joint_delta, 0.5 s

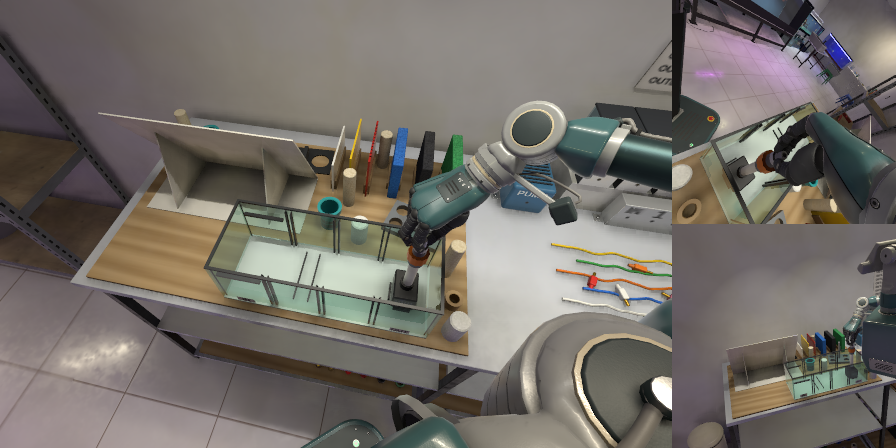R joints 82 105 -96 122 125 -60 -79, 309 -308 232, 6 7 -100, 17 98 8, 8, tips 15 35 124, 23 55 125, 7 59 126, -10 43 56, -22 42 51. Torso joints 768. Base. Head -28 54. Camera 115 -40 699, 51 -27 -81, -47 -88 0

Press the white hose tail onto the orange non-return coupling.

R500500500500500500501505t500498500i500503500m500503500r500500500l500500500 B500500500
